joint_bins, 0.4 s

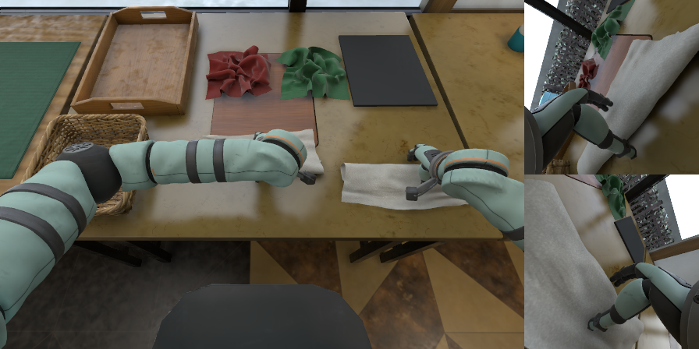R joints 10 58 -16 124 46 -88 64, 440 -360 16, 0 -26 -97, 100 0 0, 70, tips 12 -2 105, 18 81 105, 4 81 106. L joints 66 21 -71 101 67 -130 126, 469 8 20, 0 26 -96, -100 0 0, 76, tips 12 5 105, 18 -84 106, 3 -83 105. Torso joints 193. Base. Head 0 52. Camera 163 -2 542, 46 0 -89, 0 -100 0

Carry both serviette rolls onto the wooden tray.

128 127 127 127 126 130 127 222 128 128 128 128 127 128 128 128 128 127 128 127 127 126 131 127 238 128 128 128 128 128 128 128 128 128 128 128 128 128 128 128
